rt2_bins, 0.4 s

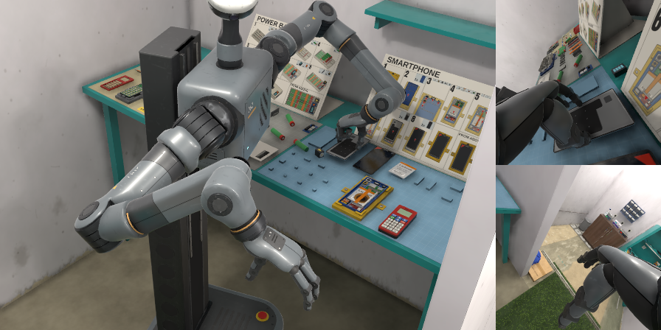R 353 -493 255, 0 0 -100, 100 0 0, 96, tips 17 -13 122, 29 106 123, 6 107 125, -18 107 121. L 337 397 35, -1 0 -100, 98 -19 -1, 35, tips 15 -12 123, 27 -81 125, 6 -45 63, -14 -43 56. Base. Camera 520 -1208 1026, -26 78 -57, 94 33 2

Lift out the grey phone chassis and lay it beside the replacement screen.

0 128 128 128 128 128 128 0 128 128 128 128 128 128 128 128 128 128 128 128 128 128 122 128 128 128 202 128 128 128 128 128 128 128 128 128 128 128 128 128 128 128
